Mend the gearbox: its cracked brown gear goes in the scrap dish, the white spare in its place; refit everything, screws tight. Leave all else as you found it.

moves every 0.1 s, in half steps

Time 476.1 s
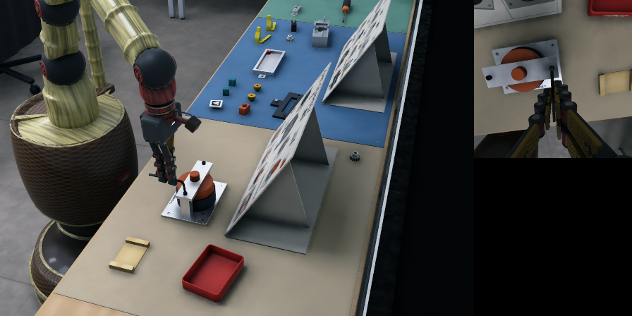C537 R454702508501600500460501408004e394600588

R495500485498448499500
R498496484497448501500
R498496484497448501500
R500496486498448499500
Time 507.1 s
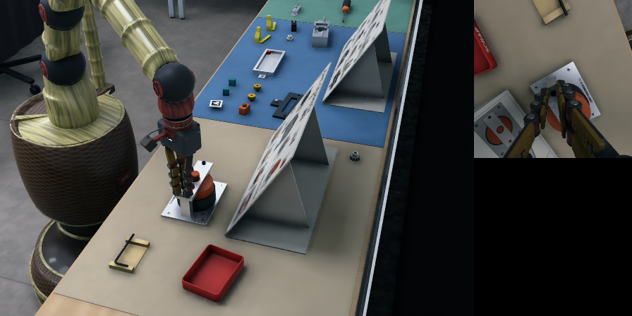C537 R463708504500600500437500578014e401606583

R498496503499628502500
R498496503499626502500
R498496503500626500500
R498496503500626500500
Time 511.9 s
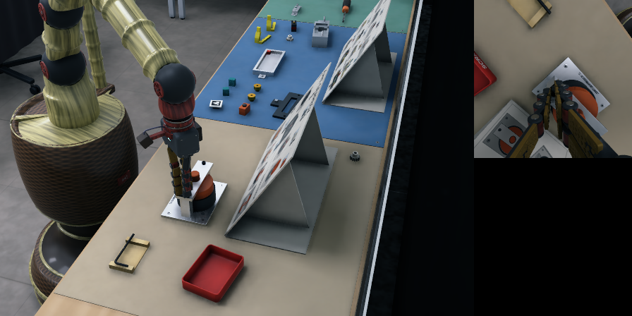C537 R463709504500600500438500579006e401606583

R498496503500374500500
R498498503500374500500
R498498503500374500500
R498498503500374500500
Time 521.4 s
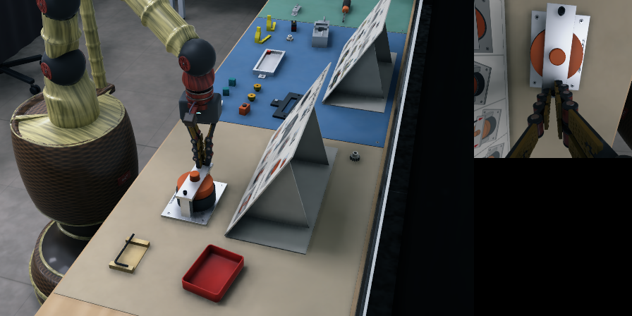C537 R473709533500600500400500506006e400600599

R497496501498374499500
R497496501498400499500
R497496501500448500500
hold
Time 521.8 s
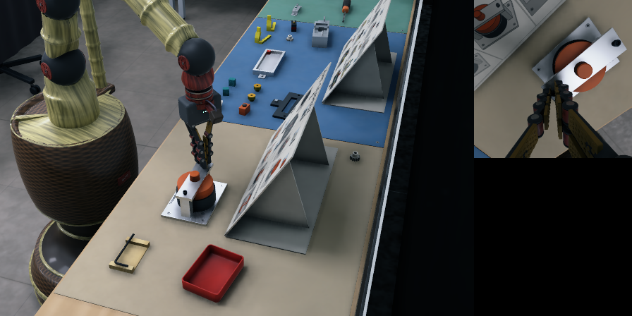C537 R472709534500600500418500443006e400599599

hold
hold
R497496501500500500508
hold
hold
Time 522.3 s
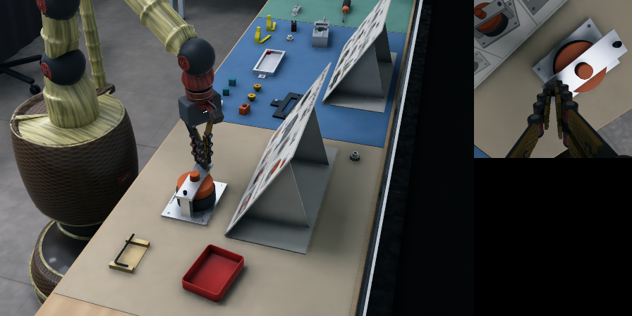C537 R472709534500600500418500442007e400599599

hold
hold
hold
R500496500500528500500
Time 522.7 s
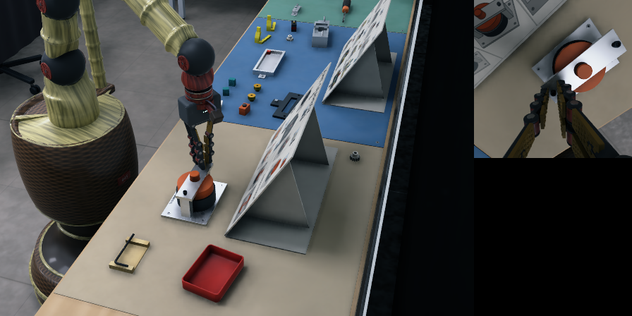C537 R472709534500600500417500444014e400599599

R500494500500574500500
R498494499500610500500
R497496501499624502500
R497496501499628502500
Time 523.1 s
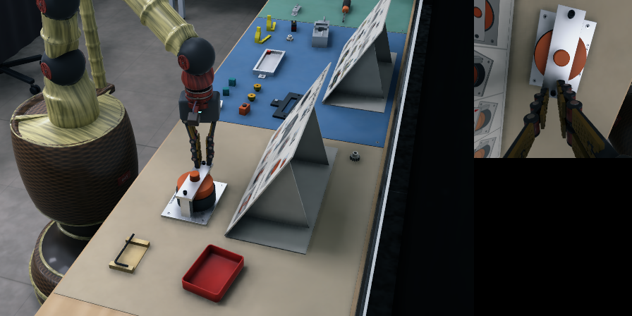C537 R472708533500600500401500517014e400599599

R497498501499626502500
R498496499500626500500
R497498501500626500500
R497496501500626500500
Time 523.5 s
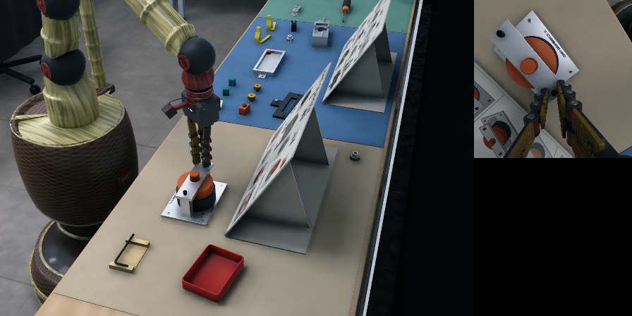C537 R472708533500600500451500587014e400600599

R497498501500626500500
R497496501500626500500
R496498502499626502500
R496496502501626503500
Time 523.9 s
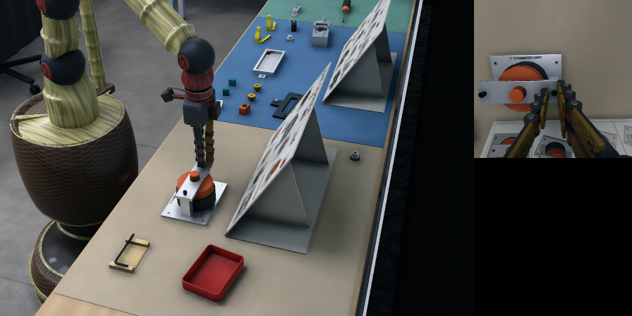C537 R472708533500600500527500596014e400599599

R499496502500626500500
R497496501500628500500
R496498502500626500500
R498498503500626500500
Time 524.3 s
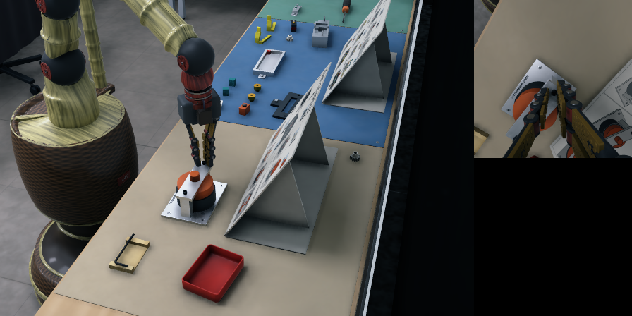C537 R472708533500600500596500528014e400600599

R499496502500626500500
R499496502500626500500
R499496502500626500500
R498498503500626500500
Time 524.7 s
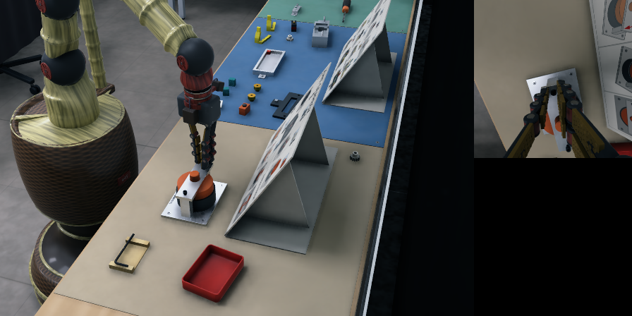C537 R472708534500600501582500442014e399599599

R499496502500626500500
R499496502499626502500
R500498500499626502500
R502500501500626500500
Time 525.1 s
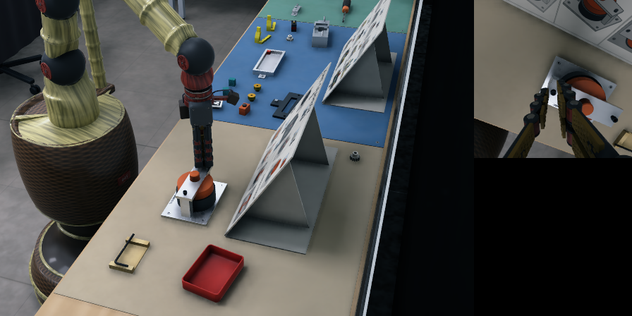C537 R472709534500600500506500400014e399599599

R500500500500626500500
R499498502500600500493
R499498502500552500500
hold
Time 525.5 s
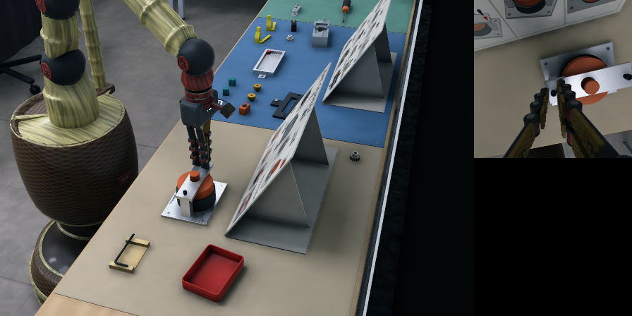C537 R472709534500600500452500412014e399600599

hold
hold
hold
hold
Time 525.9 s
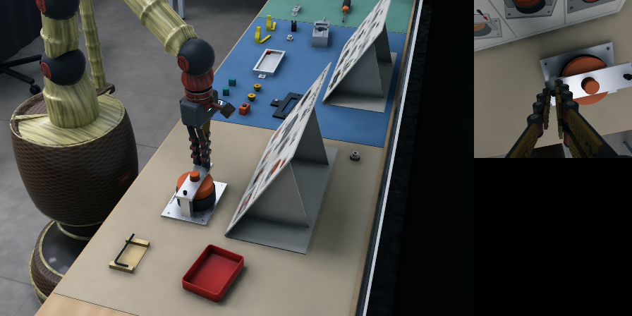C537 R472709534500600500452500412007e400600599

hold
R497496501500474500500
R497496501498426499500
R497496501498390499500
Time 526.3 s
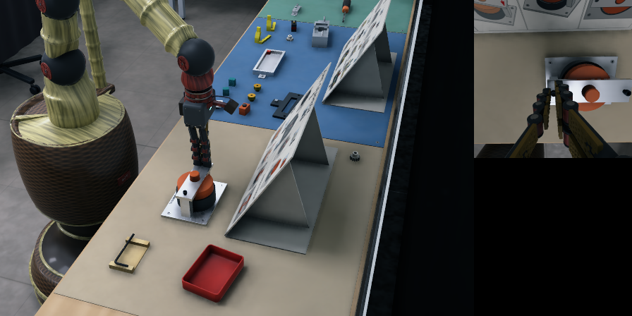C537 R472709534501600500483500401007e399599599

R497496501500376500500
R497496501500374500500
R497496501501374498500
R498496499501374498500
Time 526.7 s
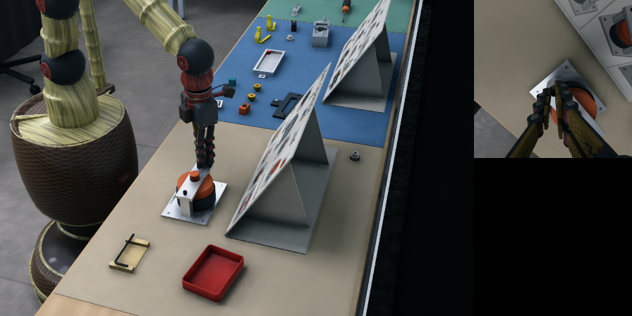C537 R472709534500600500557500418007e399600599

R498496499501374498500
R498496499500374500500
R498496499500374500500
R498496499500372500500
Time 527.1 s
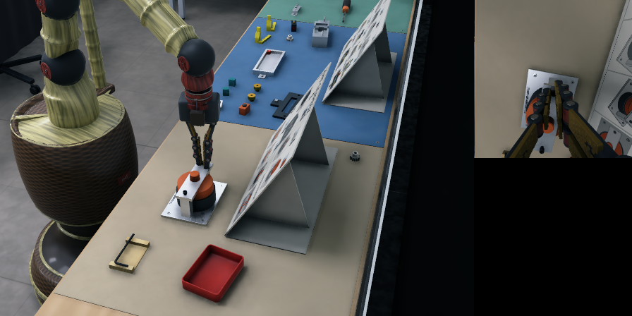C537 R472709533499600501600501504007e400600599

R498496499501372498500
R498496499501374498500
R498496499499374497500
R500496500499374497500
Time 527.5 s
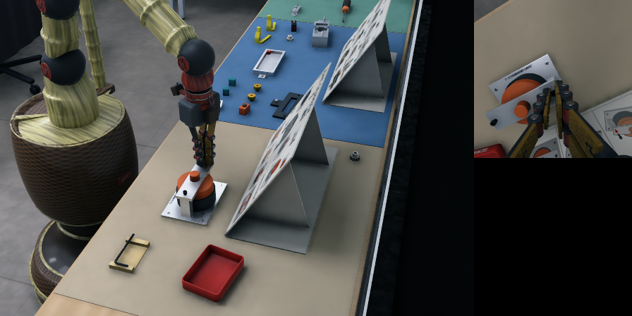C537 R472709533500600500558500581007e400600599

R500496500500374500500
R499496502500374500500
R499496502498374499500
R499496502499374497500
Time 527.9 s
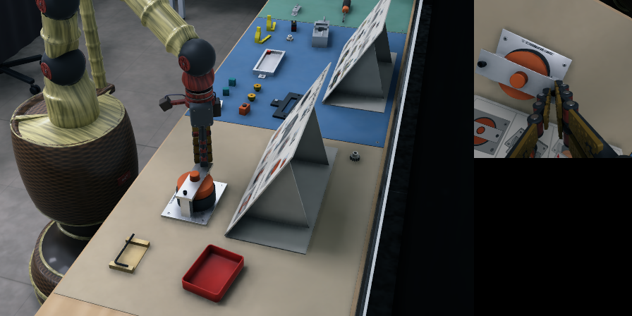C537 R472709533500600500473500596007e400600599

R499496502500374500500
R499496502500374500500
R499496502500374500500
R497496501501374498500
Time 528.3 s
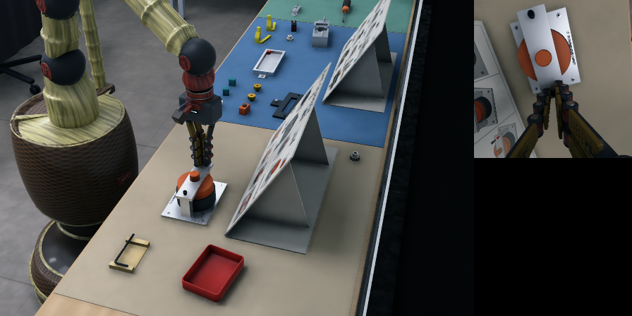C537 R472709533499600500408500539007e400600599

R497496501501374498500
R497496501499374497500
R497496501498374499500
R497496501498400499500
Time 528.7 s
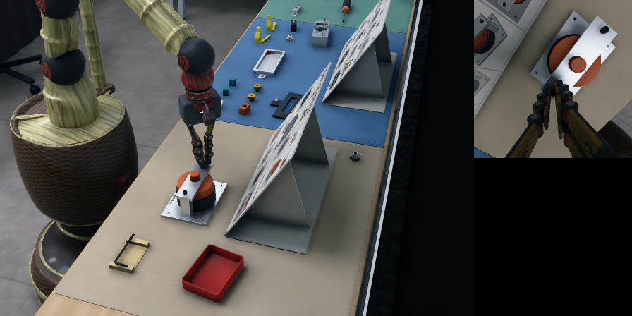C537 R472709534500600500407500463007e399600599

R497496501500448500500
R497496501500484500500
hold
hold
R497496501500502500507
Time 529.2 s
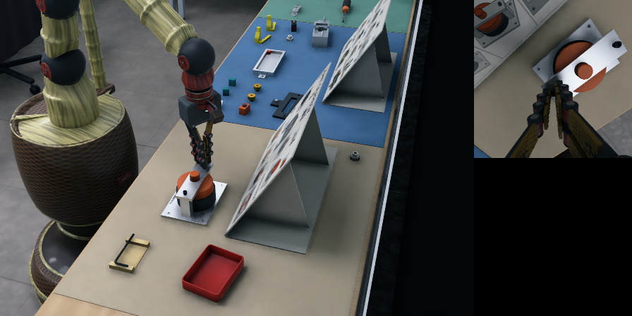C537 R472709534500600500418500442007e399600599

hold
hold
hold
hold
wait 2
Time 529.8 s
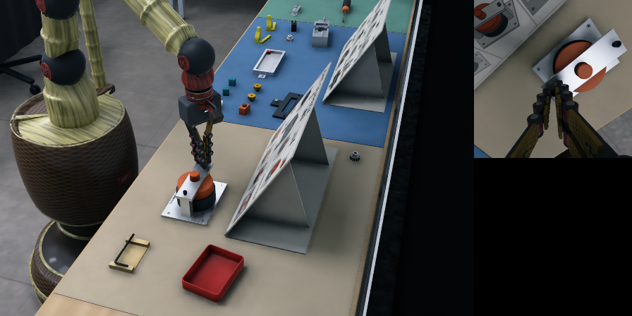C537 R472709534500600500418500443007e399600599

hold
hold
hold
R500498500500526500500
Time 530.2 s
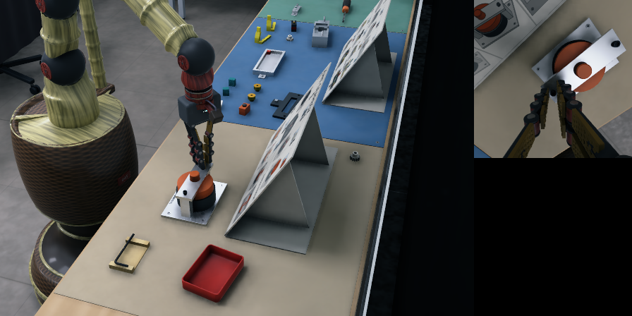C537 R472709534500600500417500444014e399600599

R500494500500574500500
R498494499500610500500
R497494501499624502500
R497496501499626502500
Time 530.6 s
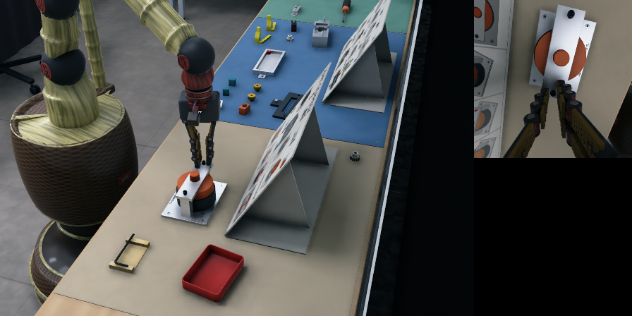C537 R472708533500600500401500517014e399600599

R500496500499626502500
R498498499500626500500
R497498501500626500500
R497496501500628500500
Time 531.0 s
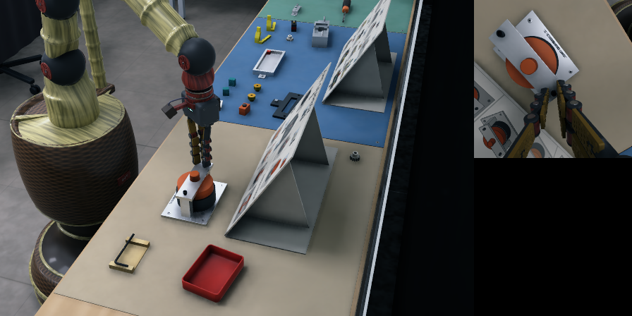C537 R472708533500600500451500587014e400600599

R497496501500626500500
R497496501500626500500
R496498502499626502500
R496496502499626502500
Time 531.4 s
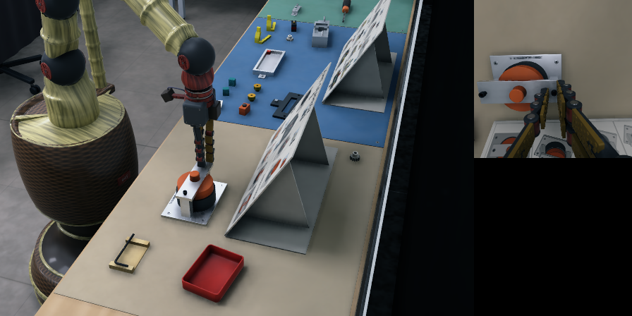C537 R472708533499600500538501592014e400600599

R498498503500626500500
R497496501500626500500
R497496501500626500500
R499496502500626500500
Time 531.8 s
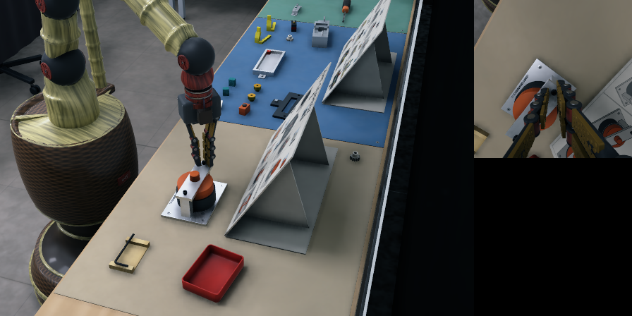C537 R472708533500600500596500528014e399600599

R498498503500626500500
R498498503500626500500
R499496502500626500500
R499496502500626500500
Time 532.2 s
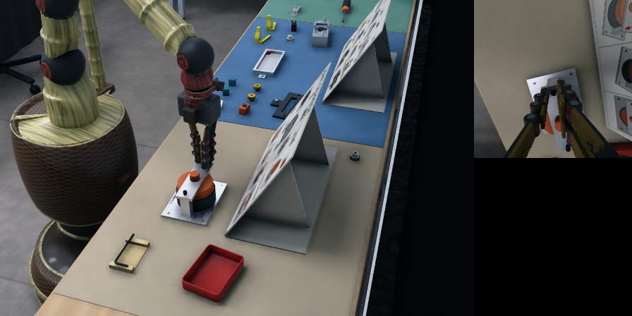C537 R472708534500600500582500443014e399600599

R499496502500626500500
R499498502500628500500
R499500502500628500500
R499500502500626500500
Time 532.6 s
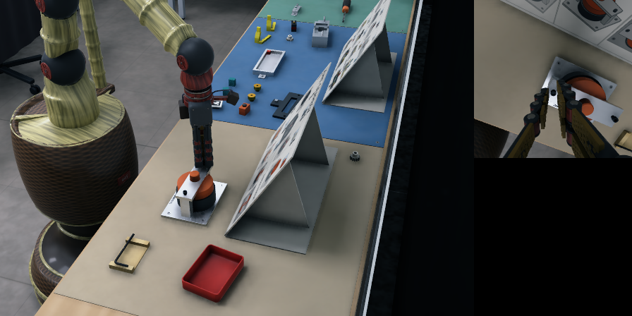C537 R472709534501600500506500400014e399600599

R500500500499626502500
R500498500499598502494
R499498502500552500500
hold
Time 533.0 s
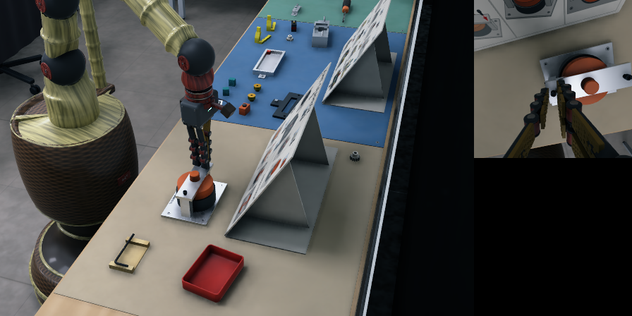C537 R472709534500600500451500413014e399600599

hold
hold
hold
R500496500500472500500
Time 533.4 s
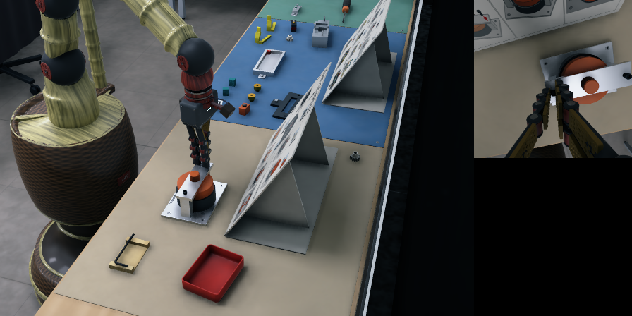C537 R472709534500600500451500413008e399600599

R499496502500426500500
R497496501500390500500
R497496501499376497500
R497496501499374497500
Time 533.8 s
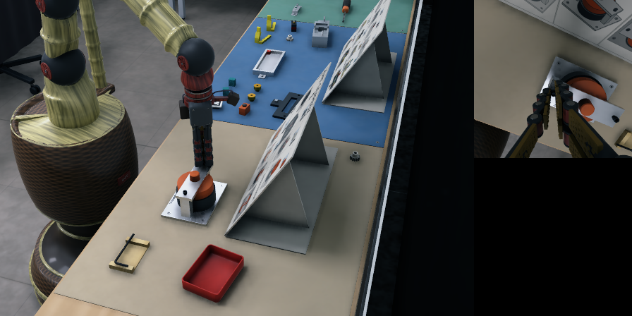C537 R472709534501600500527500404007e399600599

R497496501501372498500
R497496501500372500500
R498496499500374500500
R498496499498374499500
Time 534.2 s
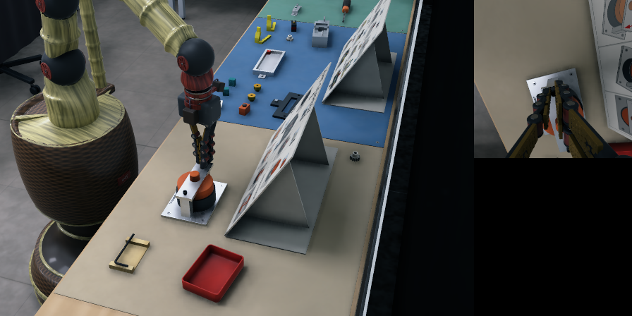C537 R472709534500600501592500461007e399600599

R498496499501374498500
R498496499501374498500
R498496499500374500500
R498496499498374499500
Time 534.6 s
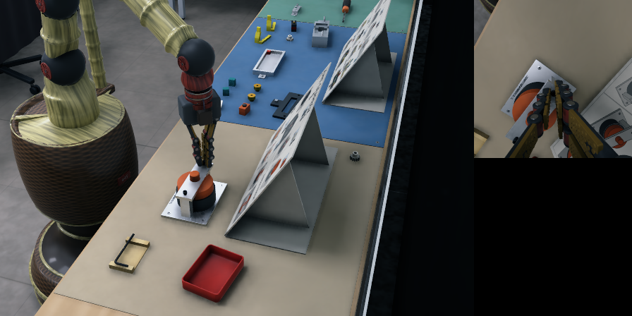C537 R472709533499600500588500548007e400600599

R498496499498374499500
R498496499501374498500
R500498500500374500500
R499498502500374500500
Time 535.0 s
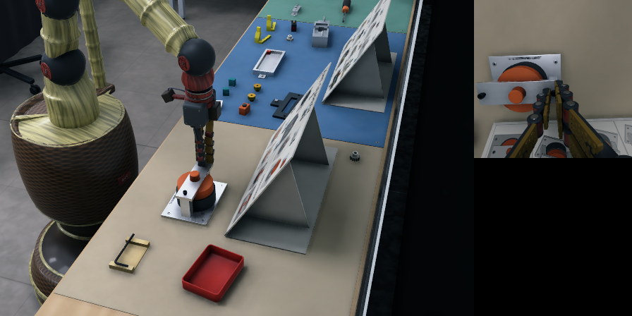C537 R472709533499600500518500598007e400600599

R499498502500374500500
R499498502500374500500
R499498502501374498500
R499498502501372498500
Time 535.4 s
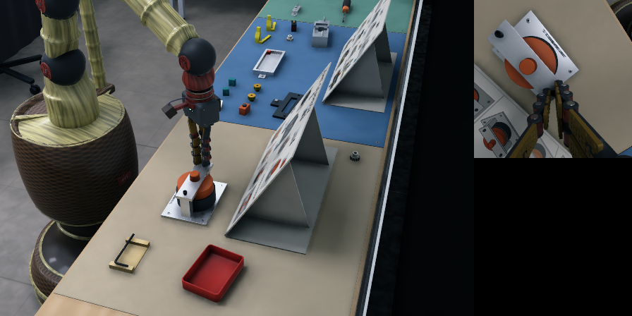C537 R472709533499600500443500582007e400600599

R497498501500372500500
R497498501498374499500
R497498501499374497500
R497498501501374498500
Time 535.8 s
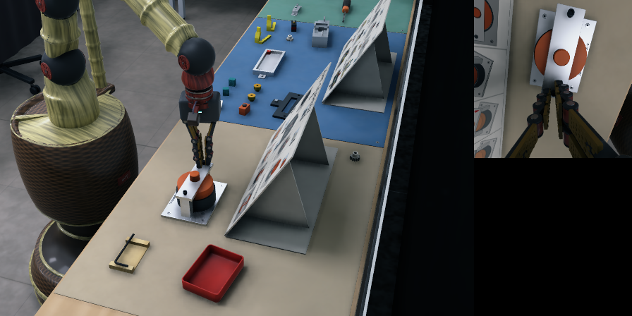C537 R472708534500600500400500495007e399600599

R497498501500374500500
R497498501498400499500
R497498501498448499500
Re513492492
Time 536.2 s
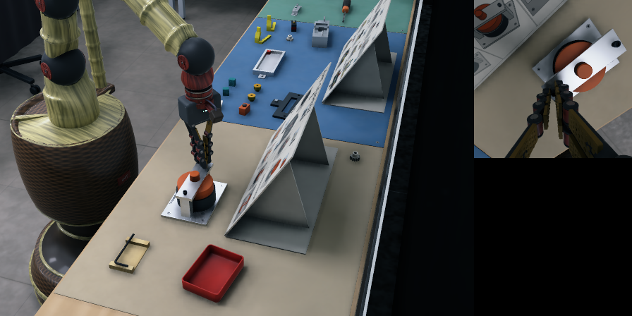C537 R472708534501600499418500443007e399600599

Re514492490
hold
R497498501500500500500
hold
hold
R497498501500500500507
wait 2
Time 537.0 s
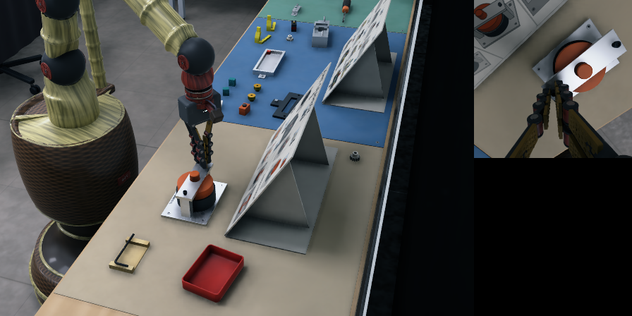C537 R472708534500600500418500443007e399599599

hold
hold
hold
R500494500500528500500
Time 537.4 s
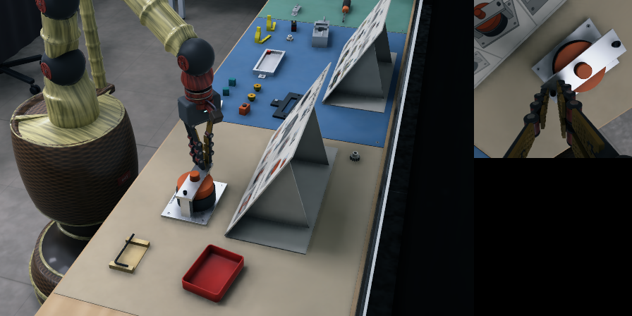C537 R472709534500600500417500444014e399599599

R500492500500574500500
R500492500500610500500
R498494499499624502500
R498496499499626502500
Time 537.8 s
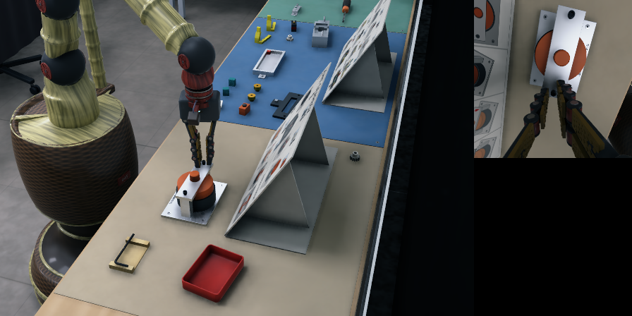C537 R472708533500600499401500517014e399599599

R497498501500626500500
R497498501500628500500
R497496501500628500500
R497496501500626500500
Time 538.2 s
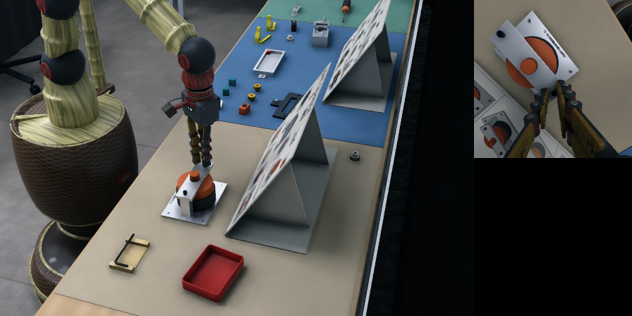C537 R472708533500600500442500582014e400600599

R497498501500626500500
R497498501502626501500
R497498501502626501500
R496496502499626502500
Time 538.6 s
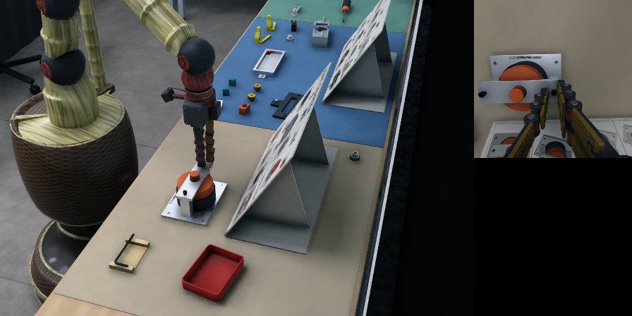C537 R472708533500600500538500592014e400600599

R496496502499626502500
R498496503500626500500
R499498502500626500500
R499498502500626500500
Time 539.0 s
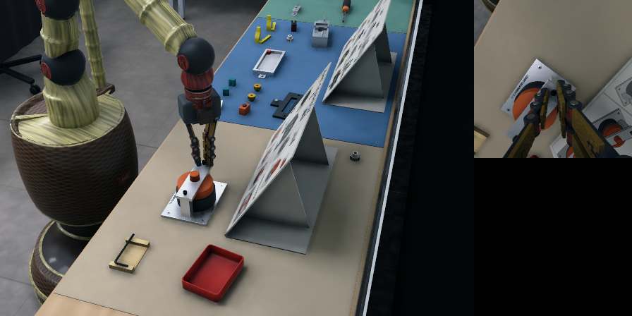C537 R472708533500600500592500538014e399600599

R498496503500626500500
R496496502500626500500
R499496502500626500500
R499496502500626500500
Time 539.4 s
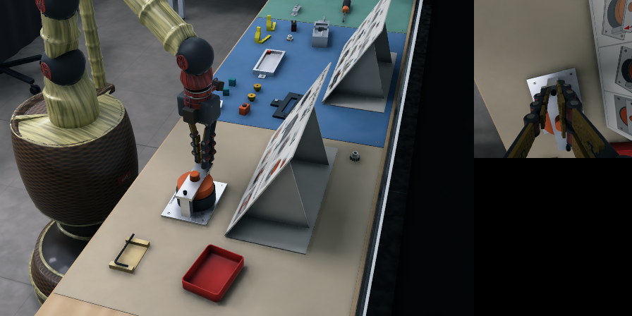C537 R472708534500600500582500442014e399599599

R499496502500626500500
R499498502500626500500
R499500502500626500500
R500500500499626502500
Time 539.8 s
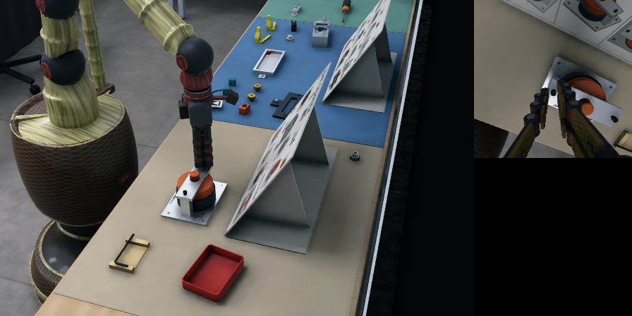C537 R472708534501600500506500400014e399599599

R500498500499626502500
R502498501500600500494
R499498502500552500500
hold
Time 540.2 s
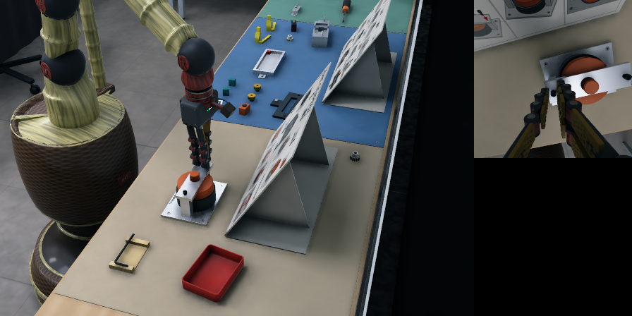C537 R472709534500600500452500412011e399600599

hold
hold
R497496501500500500497
R497496501500474500500
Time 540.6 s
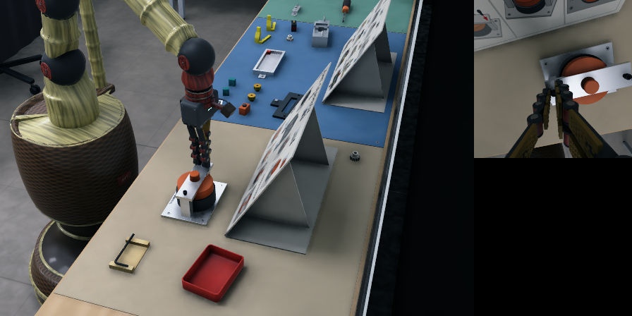C537 R472709534500600500452500412007e399600599

R497496501501426498500
R497496501501388498500
R497496501499376497500
R497496501498374499500
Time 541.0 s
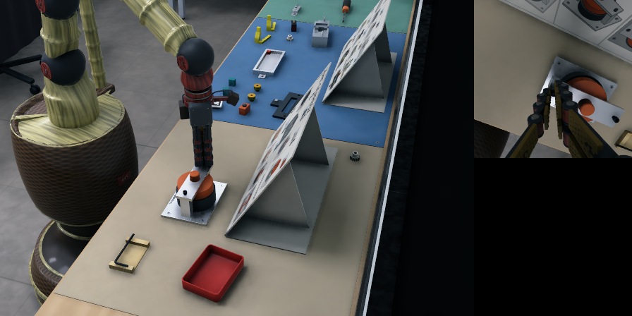C537 R472709534501600500527500404006e399600599

R497496501500374500500
R498496499500374500500
R498496499501374498500
R498496499501374498500
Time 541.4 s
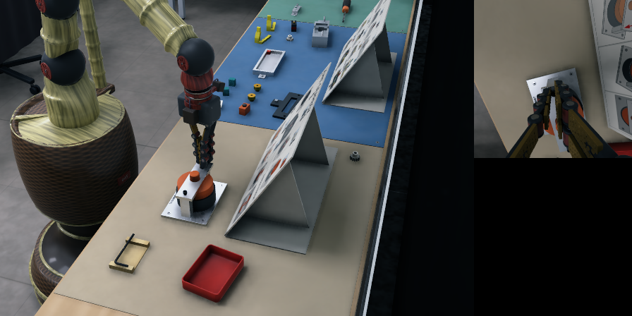C537 R472709534500600501592500461006e399600599

R498496499501374498500
R498498499500374500500
R498498499498374499500
R498498499500372500500
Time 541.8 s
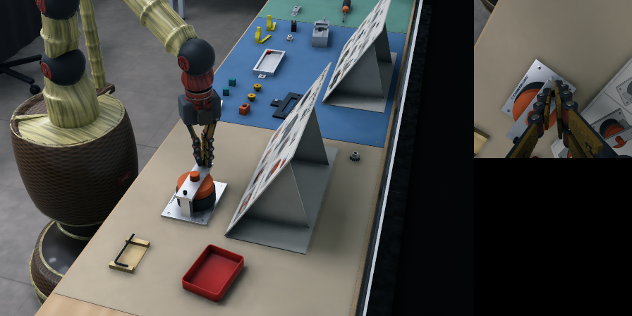C537 R472709533500600500588500547006e400600599

R497496501501372498500
R499498502501374498500
R499496502501374498500
R499496502500374500500
